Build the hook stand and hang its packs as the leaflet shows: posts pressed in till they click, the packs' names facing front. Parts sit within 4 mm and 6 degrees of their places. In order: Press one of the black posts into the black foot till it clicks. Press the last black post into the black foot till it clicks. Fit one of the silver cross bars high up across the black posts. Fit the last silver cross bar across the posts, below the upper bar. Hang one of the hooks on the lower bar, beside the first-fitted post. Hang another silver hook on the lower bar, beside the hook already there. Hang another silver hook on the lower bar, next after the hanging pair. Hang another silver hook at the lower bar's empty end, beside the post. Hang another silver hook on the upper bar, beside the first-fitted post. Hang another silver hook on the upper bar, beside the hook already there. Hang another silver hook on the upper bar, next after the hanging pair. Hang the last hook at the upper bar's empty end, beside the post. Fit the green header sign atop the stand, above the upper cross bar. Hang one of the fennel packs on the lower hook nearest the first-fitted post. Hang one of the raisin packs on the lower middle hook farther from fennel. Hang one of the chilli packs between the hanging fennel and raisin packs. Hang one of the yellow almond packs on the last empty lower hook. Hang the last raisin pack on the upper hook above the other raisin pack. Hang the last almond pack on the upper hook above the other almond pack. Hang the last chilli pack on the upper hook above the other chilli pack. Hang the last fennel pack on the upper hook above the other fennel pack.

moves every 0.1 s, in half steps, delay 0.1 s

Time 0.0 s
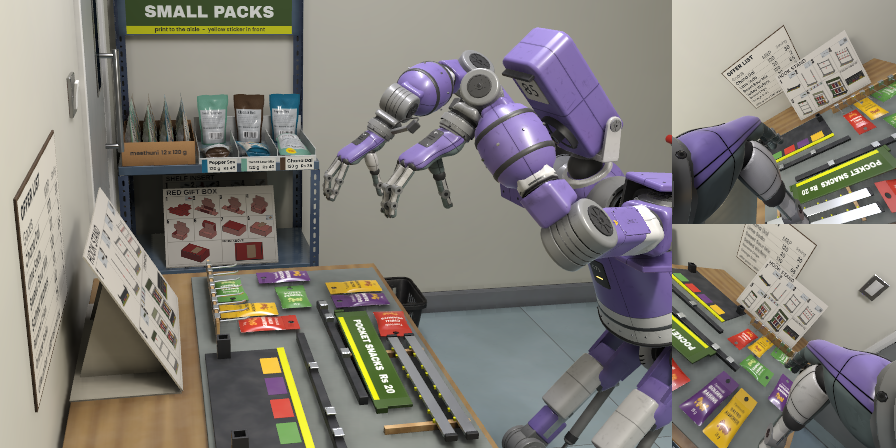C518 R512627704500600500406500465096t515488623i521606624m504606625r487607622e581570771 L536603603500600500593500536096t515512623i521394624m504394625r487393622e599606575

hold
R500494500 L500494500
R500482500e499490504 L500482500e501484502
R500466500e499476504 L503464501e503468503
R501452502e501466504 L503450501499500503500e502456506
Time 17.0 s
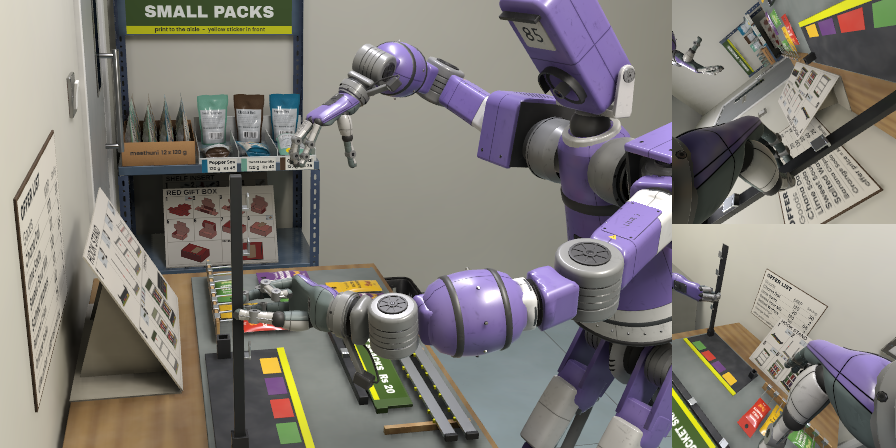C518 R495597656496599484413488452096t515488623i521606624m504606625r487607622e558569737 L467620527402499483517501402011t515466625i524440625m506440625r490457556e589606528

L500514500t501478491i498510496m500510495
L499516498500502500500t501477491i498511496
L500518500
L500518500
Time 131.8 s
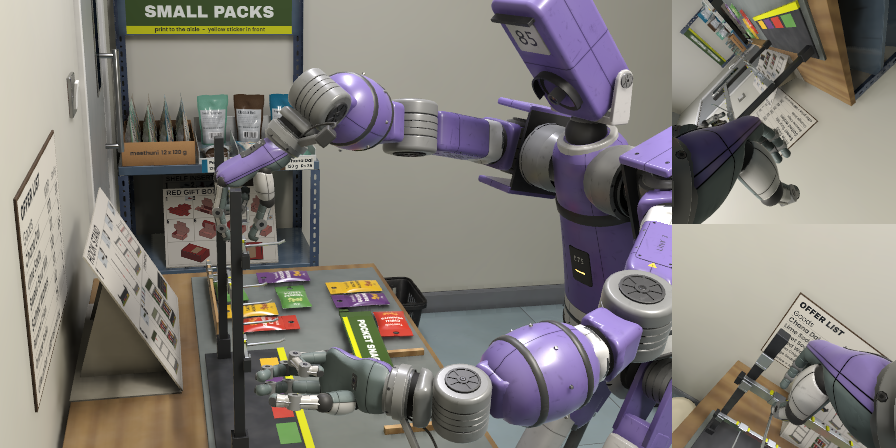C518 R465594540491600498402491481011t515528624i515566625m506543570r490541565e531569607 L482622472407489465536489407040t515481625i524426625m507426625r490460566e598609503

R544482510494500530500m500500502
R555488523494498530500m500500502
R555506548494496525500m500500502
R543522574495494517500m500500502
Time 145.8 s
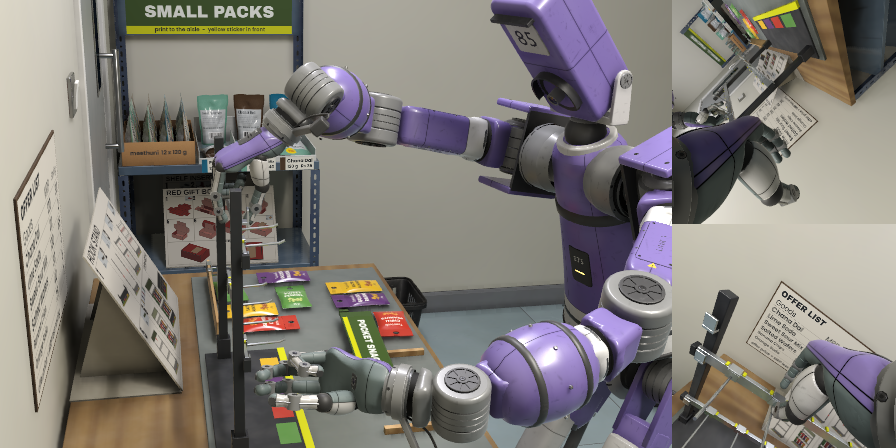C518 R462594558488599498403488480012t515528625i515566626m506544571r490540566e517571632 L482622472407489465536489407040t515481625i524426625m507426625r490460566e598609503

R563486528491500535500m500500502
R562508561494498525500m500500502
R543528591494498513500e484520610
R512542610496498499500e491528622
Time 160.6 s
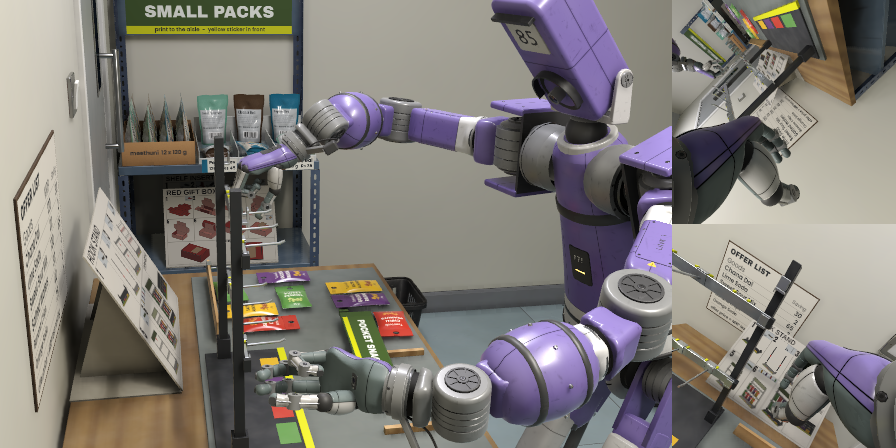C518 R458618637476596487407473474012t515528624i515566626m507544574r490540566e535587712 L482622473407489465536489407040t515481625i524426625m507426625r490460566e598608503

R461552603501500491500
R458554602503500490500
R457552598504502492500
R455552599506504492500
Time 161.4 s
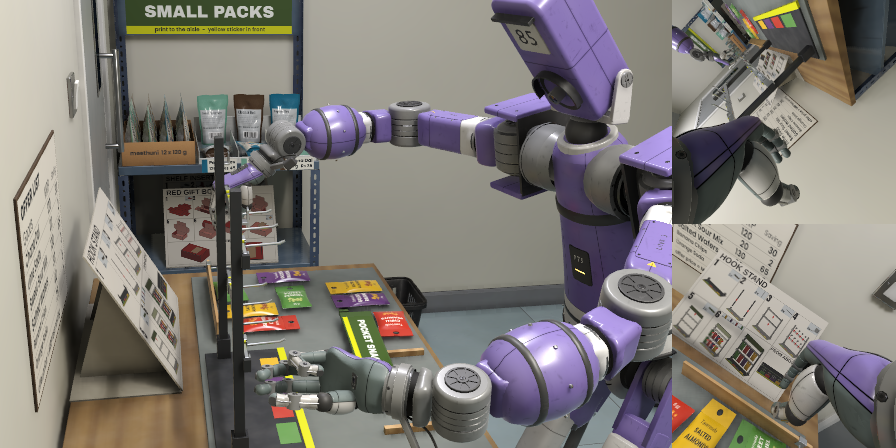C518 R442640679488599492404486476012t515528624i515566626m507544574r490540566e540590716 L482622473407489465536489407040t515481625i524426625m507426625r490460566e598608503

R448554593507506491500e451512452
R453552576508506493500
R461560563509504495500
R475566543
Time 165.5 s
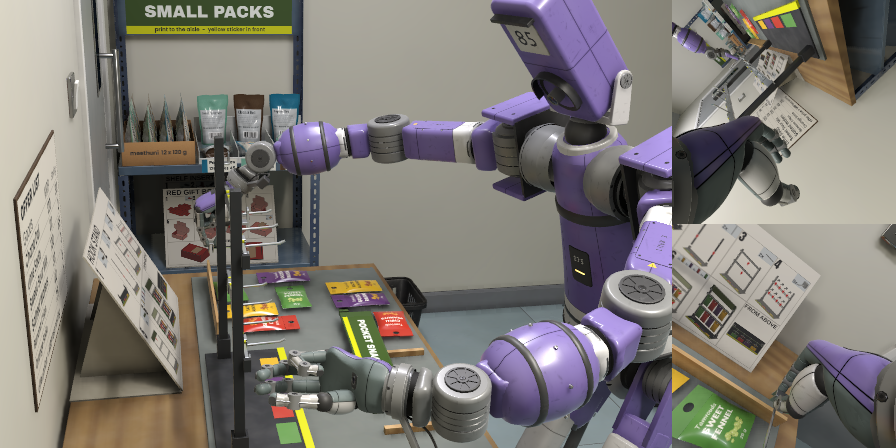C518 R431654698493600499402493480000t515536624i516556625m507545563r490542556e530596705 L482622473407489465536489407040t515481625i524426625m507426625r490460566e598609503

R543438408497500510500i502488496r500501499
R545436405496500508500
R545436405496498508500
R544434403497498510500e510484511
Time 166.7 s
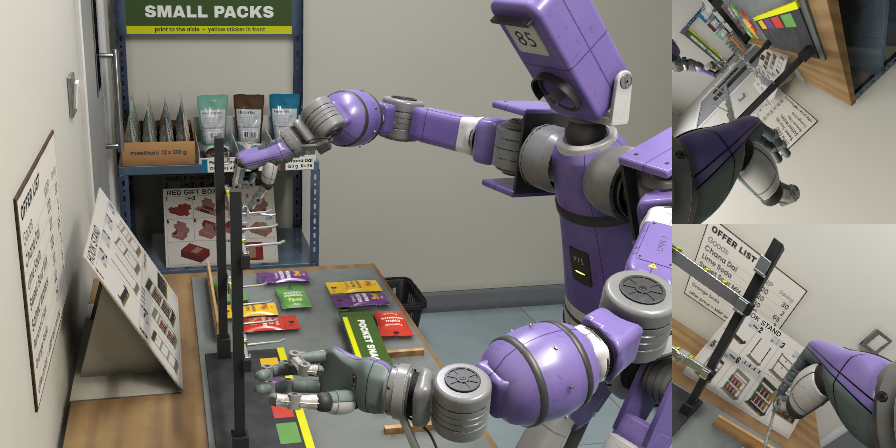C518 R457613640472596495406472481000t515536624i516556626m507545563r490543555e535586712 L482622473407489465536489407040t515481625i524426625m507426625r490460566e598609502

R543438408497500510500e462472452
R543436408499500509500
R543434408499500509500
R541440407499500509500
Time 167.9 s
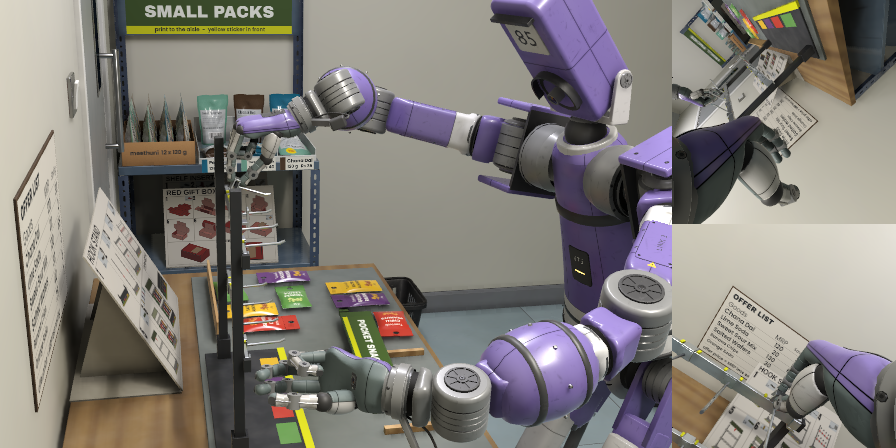C518 R458590597459591492411458482000t515536624i516556626m507545563r490543555e516574678 L482622473407489465536489407040t515481625i524426625m507426625r490460566e598609503

hold
hold
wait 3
R500504500
R498508501500502500500
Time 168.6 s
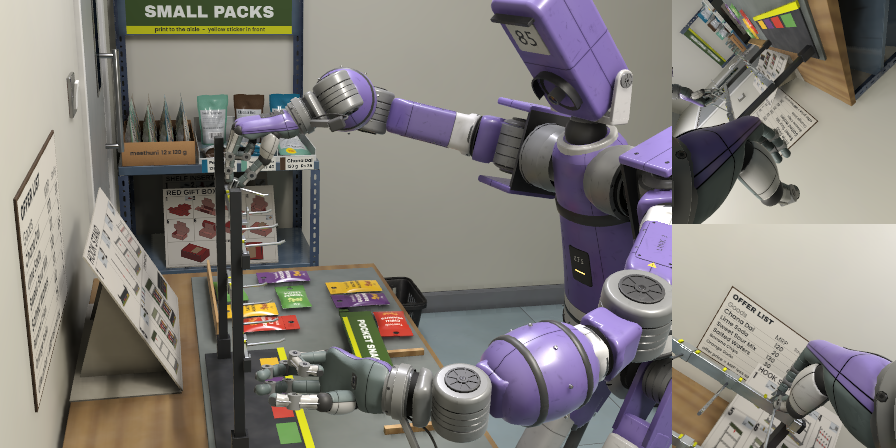C518 R458590597459591491411458482000t515536624i516556626m507545563r490543555e516575678 L482622473407489465536489407040t515481625i524426625m507426625r490460566e598609503

R498512501
R497510499
R497506499502500499500
R496502499
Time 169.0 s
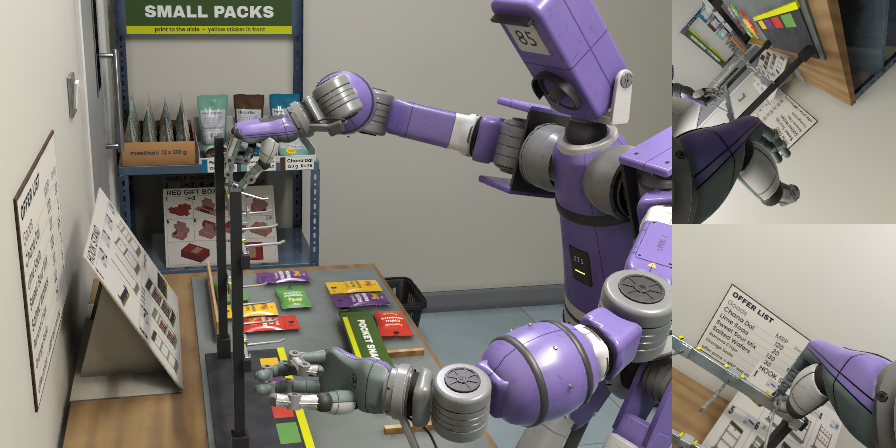C518 R457592597459591492411458483000t515536624i516556626m507545563r490543555e516576678 L482622473407489465536489407040t515481625i524426625m507426625r490460566e598609503

R493500498502500495500
R489500498504500482500t502513496
R486498497506500470500
R486500497509500465500
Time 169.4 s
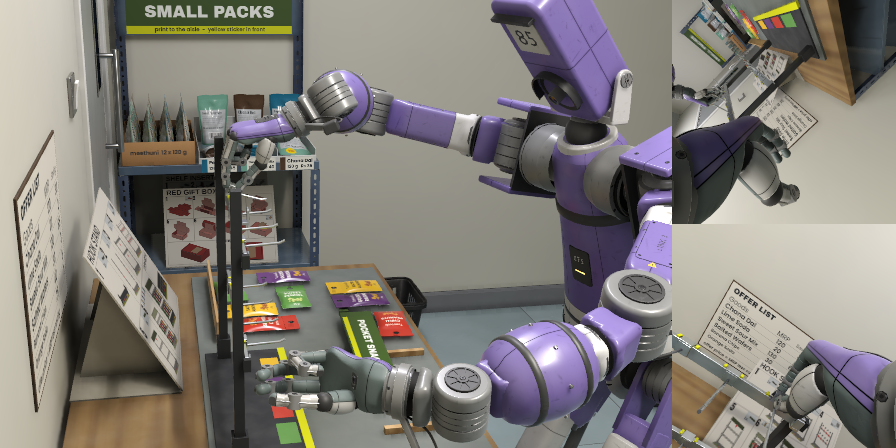C518 R456592597464593494409464482000t515536624i516556626m507545563r490543555e515575676 L482622473407489465536489407040t515481625i524426625m507426625r490460566e598609503

R486504497508500463500
R490508497506500468500
R493510498505500477500
R497510499503500486500
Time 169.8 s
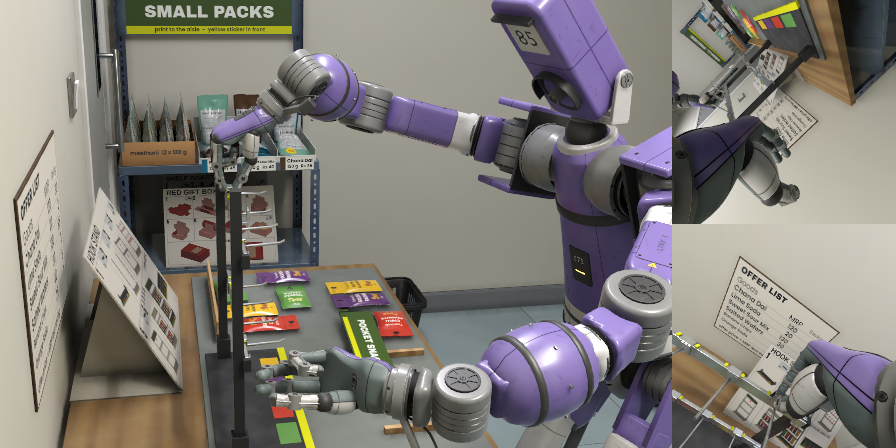C518 R454593596489599499403489481000t515536624i516556626m507545563r490543555e514572667 L482622473407489465536489407040t515481625i524426625m507426625r490460566e598609503

R500512500502500493500
R498512501
R498508501499500498500
hold
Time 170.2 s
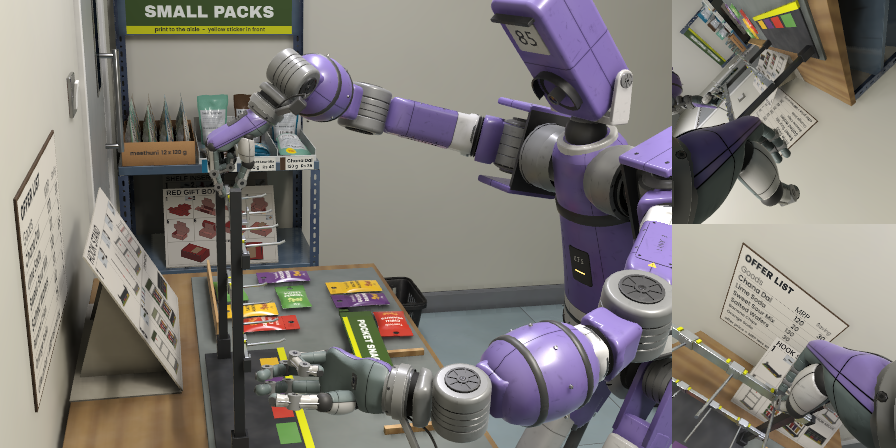C518 R454596596496600500402496480000t515536624i516557626m507545563r490543555e514572665 L482622473407489465536489407040t515481625i524426625m507426625r490460566e598609503

hold
hold
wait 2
R501500497
hold
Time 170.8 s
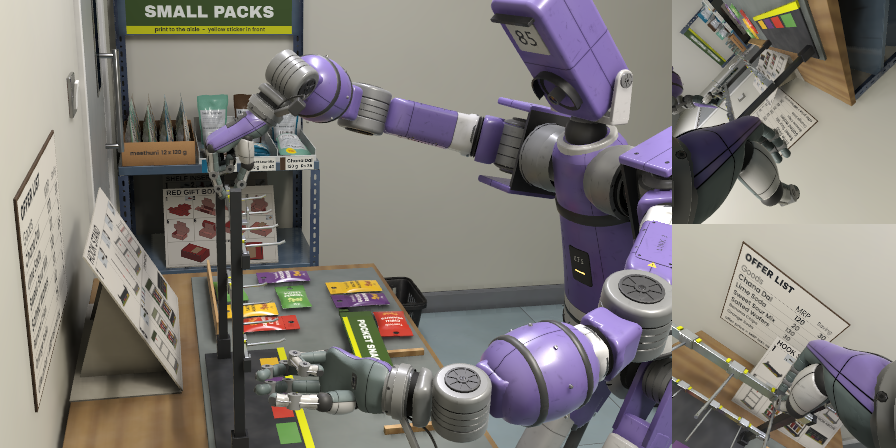C518 R454596596497600500402497480000t515536624i516557626m507545563r490543555e513572665 L482622473407489465536489407040t515481625i524426625m507426625r490460566e598609503

hold
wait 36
Rt501506498i501494498
Rt500501500i500499500
Rt500499500i500501500
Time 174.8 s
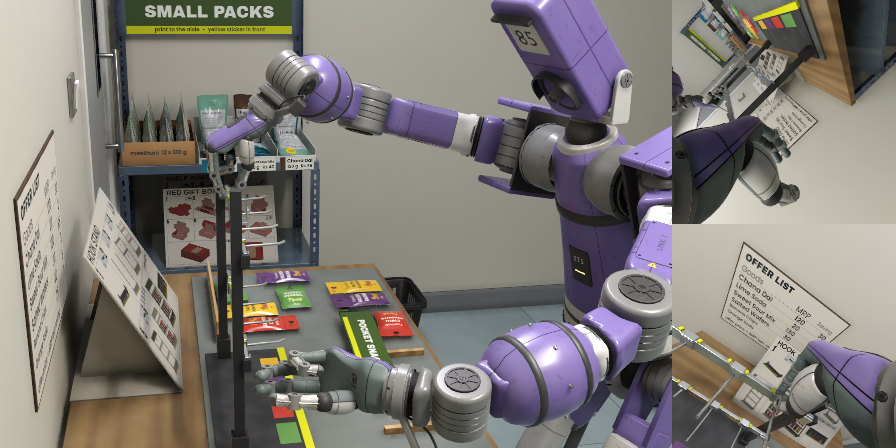C518 R454596596497600500402497480000t515536624i516557626m507545563r490543555e513572665 L482622473407489465536489407040t515481625i524426625m507426625r490460566e598609503

Rt500498500i500502500
Rt500498500
Rt500498500i499503500
Rt500494500i499507500m500498503r500499504
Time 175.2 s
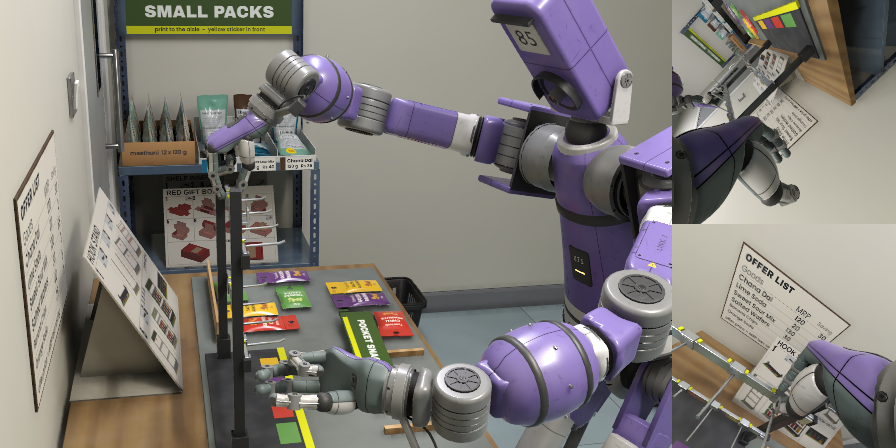C518 R454596596497600500402497480004t515533625i516559626m507545563r490543555e513572665 L482622473407489465536489407040t515481625i524426625m507426625r490460566e598609503

Rm500499503r500499505
Rm499499507r500499505
Rr500499506
Rr500499505
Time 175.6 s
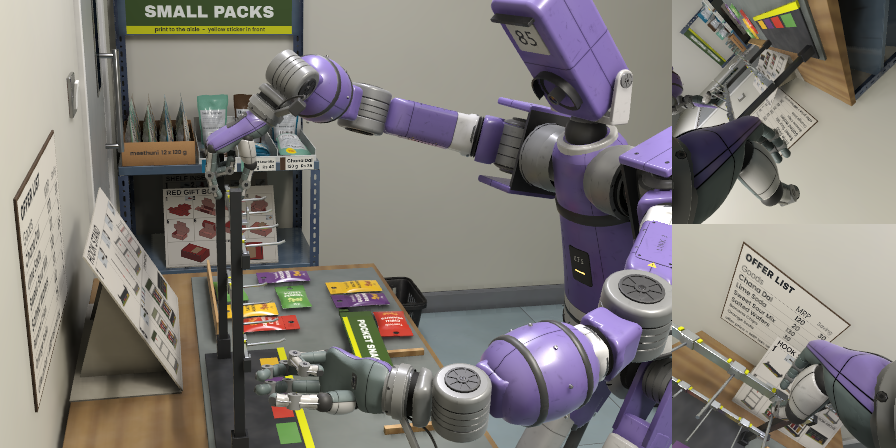C518 R454596596497600500402497480012t515528625i515565626m507544567r490542560e513572665 L482622473407489465536489407040t515481625i524426625m507426625r490460566e598609503

Rm500500502r500499504
R501492502498500507500m500500502
R503480501497500520500m500500502e504494524
R519472506494500532500m500500502r500500501e507496544
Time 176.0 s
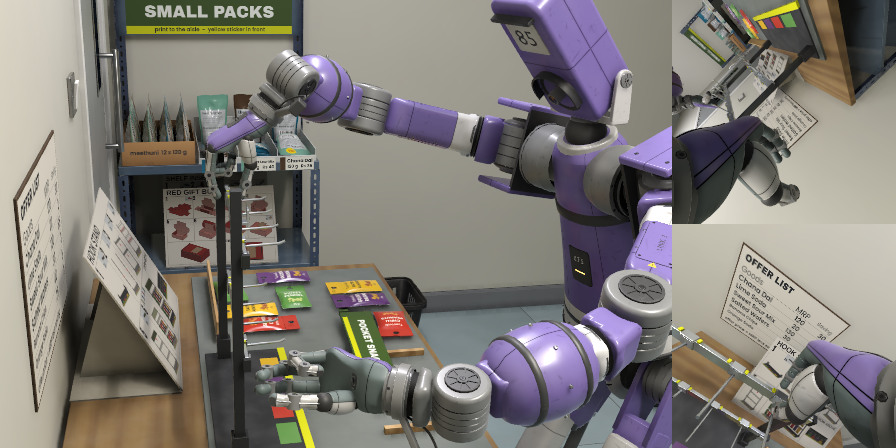C518 R454596596495600499402495480012t515527625i515566626m506543571r490540565e514572665 L482622473407489465536489407040t515481625i524426625m507426625r490460566e598609503

R548476510492500537500m500500502e510504558
R567480514491500535500m500500502e513502561
R569488516493500528500
R551498512497500516500
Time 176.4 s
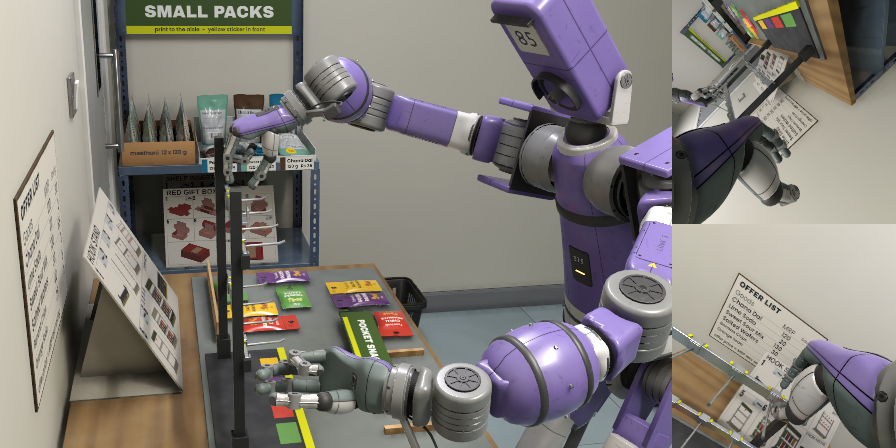C518 R462590597471595495406470481012t515527625i515566626m506543573r490540566e516572676 L482621473407488465536489407040t515481625i524426625m507426625r490460566e598608503

R523500505500500506500
hold
hold
hold
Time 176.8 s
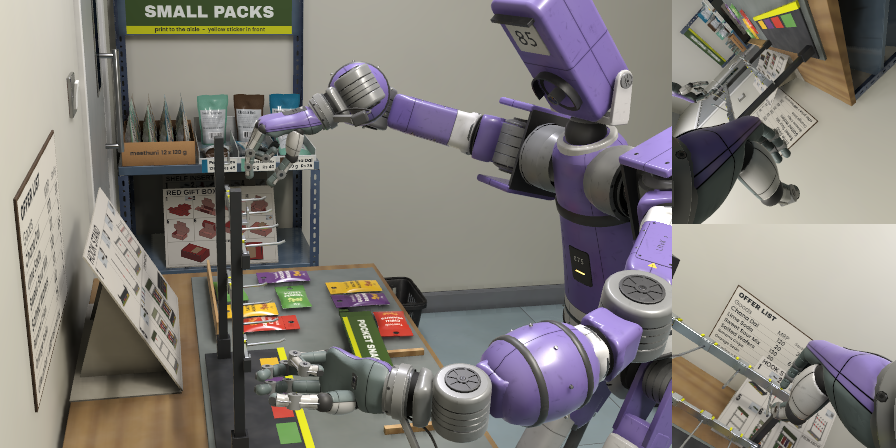C518 R468589599463593493409462482012t515527625i515566626m506543574r490540566e517573680 L482622473407489465536489407040t515481625i524426625m507426625r490460566e598609503

Rt500499500i500502500m500500501
Rt500491502i500512502m499501512
Rt500477502i502524502m498513534
Rt500467499i506532499m498541547
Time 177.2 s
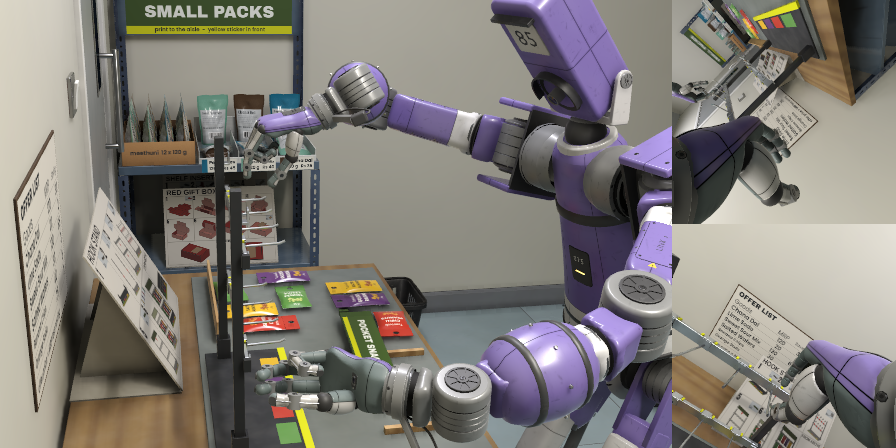C518 R468590599463593494409463482021t515522626i515574627m506543582r490540566e517573680 L482622473407489465536489407040t515481625i524426625m507426625r490460566e598609503

Rt500470496i505526496m499554537
Ri507516496m502549516
Rm502528502
hold
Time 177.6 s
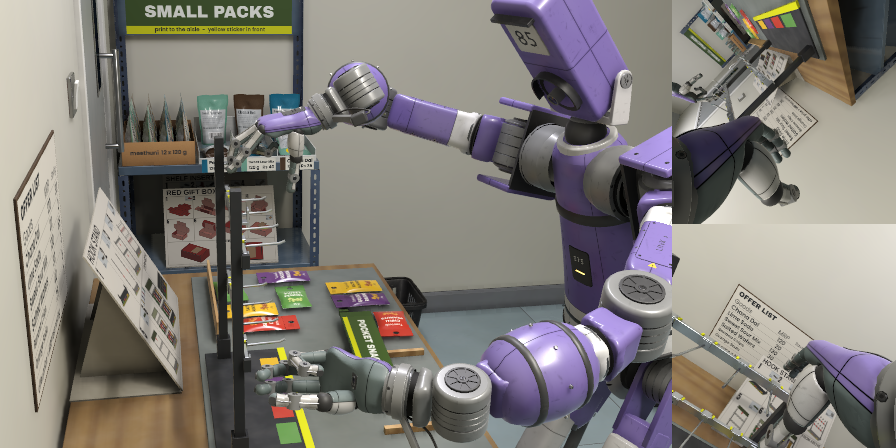C518 R468590599463593494409463482096t515490623i522602626m505599626r490540566e517573680 L482622473407489465536489407040t515481625i524426625m507426625r490460566e598609503

Ri501504499
hold
R509504497501500497500t500510502i500497500m500496500
R533516486510498488500t500511502i500492501m500490500
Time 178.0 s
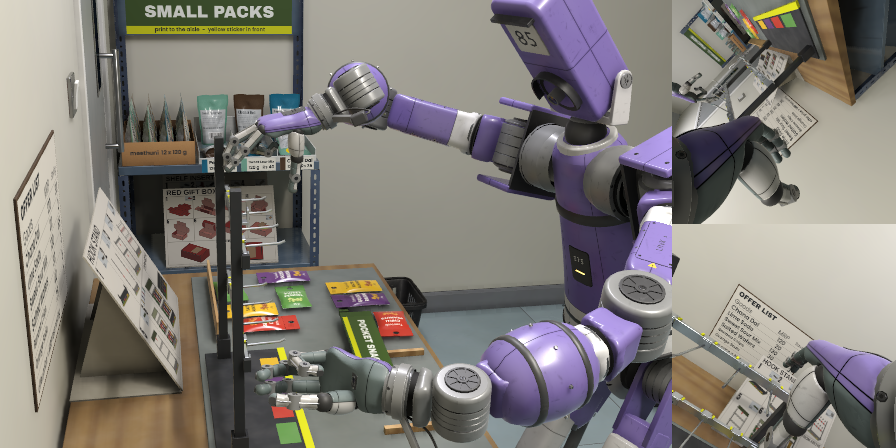C518 R468590599463593494409463482096t515488623i524605624m506606625r490540566e517573680 L482622473407489465536489407040t515481625i524426625m507426625r490460566e598609503

R560530477521496475500m500489500
R581548471527496469500i500495500m500495500
R591562474526496467500i500499500
R589574483525498468500t500506500i500497500m500498500r500500498e491504457
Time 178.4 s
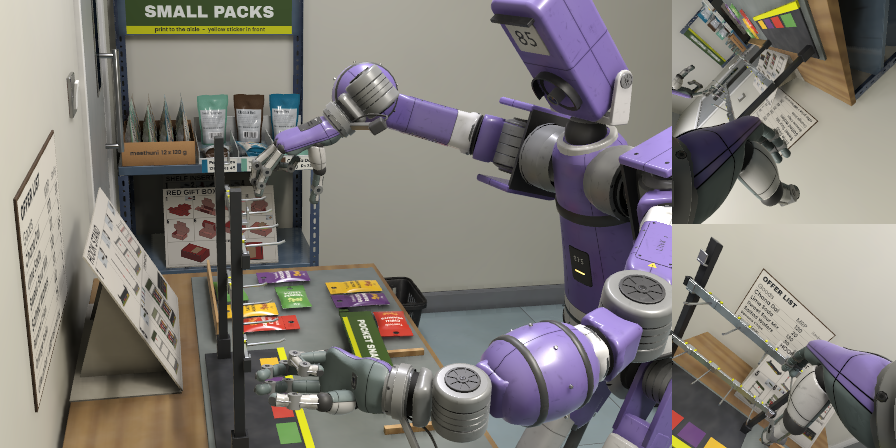C518 R482598595480598507405482475082t515499625i524596625m506596625r490540566e515571673 L482622473407489465536489407040t515481625i524426625m507426625r490460566e598609503

R582582492520500472500t500499500i500501500m501500500r500499500e492514465
R577590500513500478500t500503500i500497500m500497500r500500499e493524479
R569596509508502482500t500498500i500499500m500499500r500500501
R564598518502504487500
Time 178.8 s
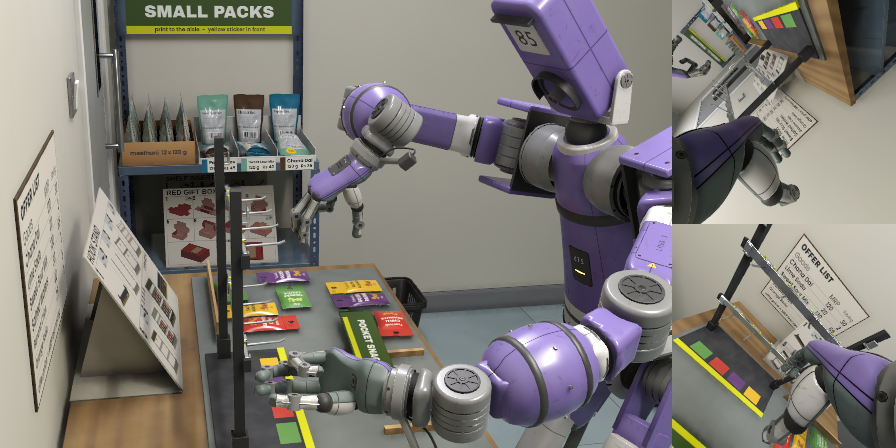C518 R500616594498598519403503474078t515501625i524594626m506594625r490540565e513574666 L482622473407489465536489407040t515481625i524426625m507426625r490460566e598609503

R556604525499506492500
R549608531494506496500
R543606536491508499500e503554533
R538610542488508502500e508556540
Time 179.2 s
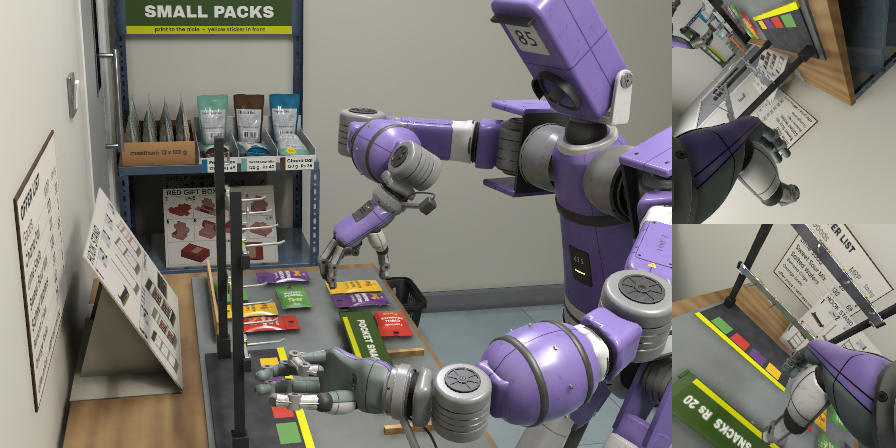C518 R512637599504599517403507478079t515500625i524594626m506594625r490540566e512585668 L482622473407489465536489407040t515481625i524426625m507426625r490460566e598609503

R533610544487510505500e512562540
R525610540485508505500e517566541
R518602532487506507500e518560532
R511588517493504505500e512548515
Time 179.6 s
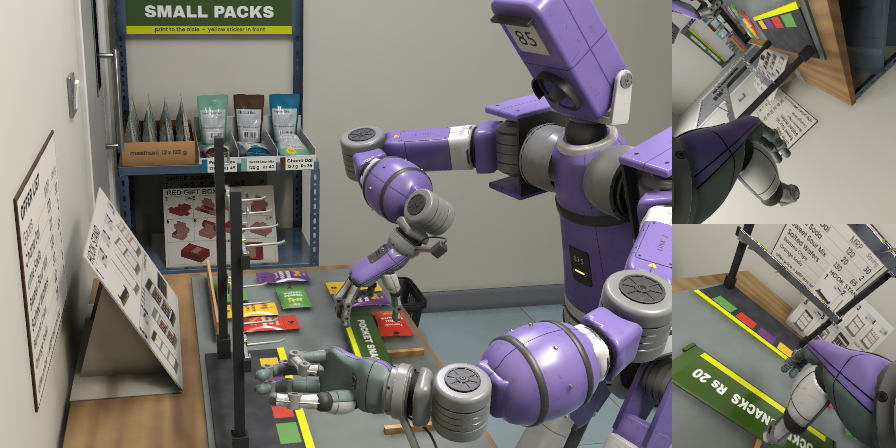C518 R518661607501600507401502484079t515500625i524594626m506594625r490540566e515598677 L482622473407489465536489407040t515481625i524426625m507426625r490460566e598609503

R505562507
R501536502
hold
hold
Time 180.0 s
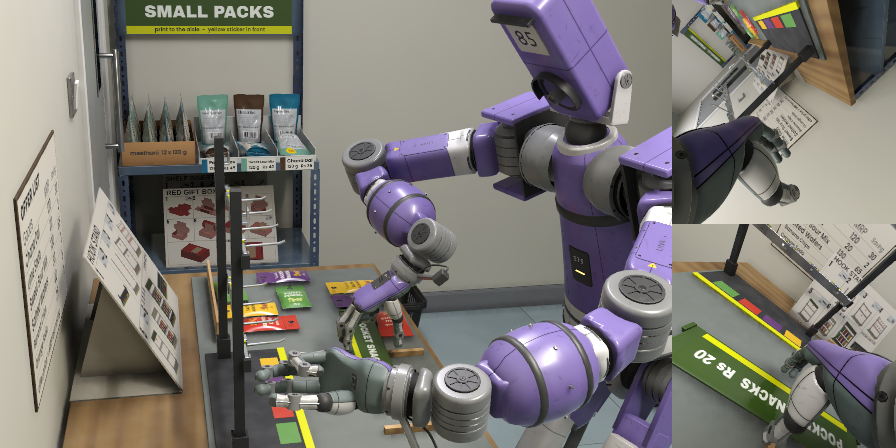C518 R519672608499600505401500485079t515500625i524594626m506594625r490540566e517605678 L482622473407489465536489407040t515481625i524426625m507426625r490460566e598609503

hold
hold
R500514494
R500526487499500498500
R500530489
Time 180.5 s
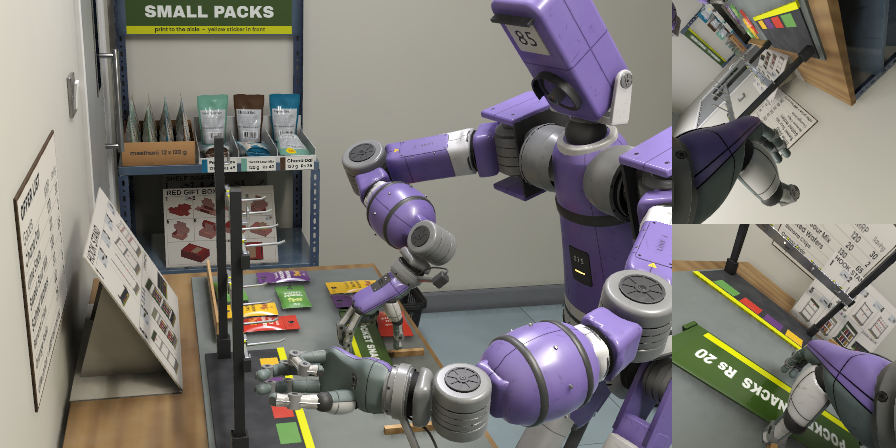C518 R519674608500600505401500485079t515500625i524594626m506594625r490540566e517606678 L482622473407489465536489407040t515481625i524426625m507426625r490460566e598609503

R501522496
R500514500
hold
hold
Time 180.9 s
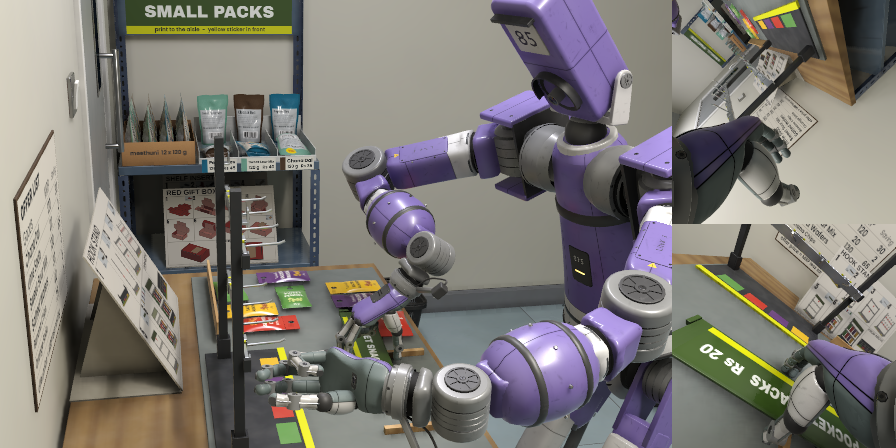C518 R519678607500600505401501485079t515500625i524594626m506594625r490540566e517609676 L482622473407489465536489407040t515481625i524426625m507426625r490460566e598609503

hold
Rt500504500i500496500m500495500
hold
Ri500496500m500495500
Rt500503500i500496500m500495500
Rt500503500i500496500m500495500
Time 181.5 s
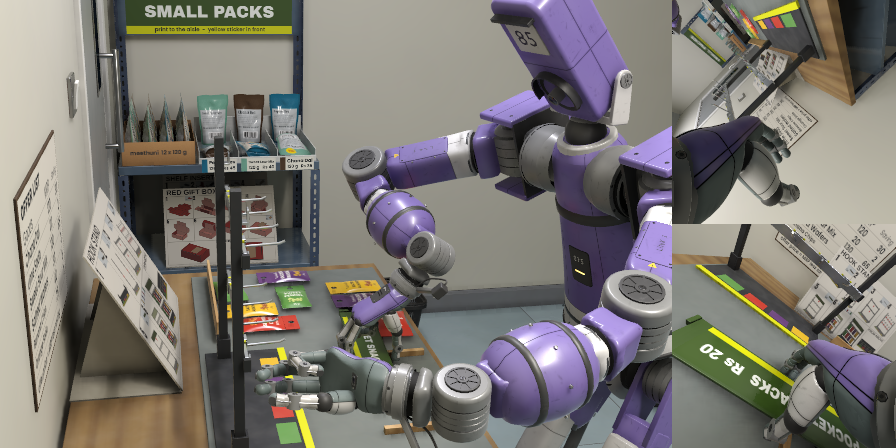C518 R519678607500600505401501485071t515503625i524590625m506589625r490540566e517609676 L482622473407489465536489407040t515481625i524426625m507426625r490460566e598609503

Rt500503500i500495500m500495500
Rt500503500i500495500m500495500
Rt500499500i500495500m501500500
Ri500495500m500501500
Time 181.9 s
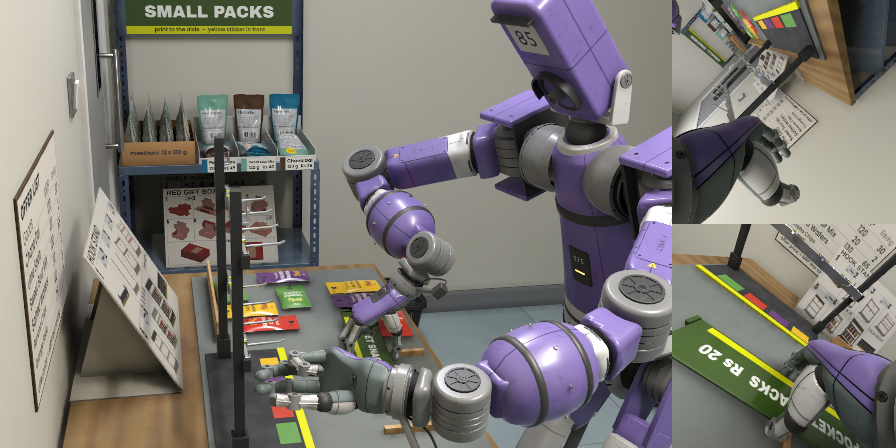C518 R519678607500600505401501485064t515506625i524585625m506584625r490540566e517609676 L482622473407489465536489407040t515481625i524426625m507426625r490460566e598609503

Rt500506500i500499500m500497500r500500499
Rt501514500i500497500m500493499r500500497
Rt501520499i499494500m500491499
Ri499492499r500500497
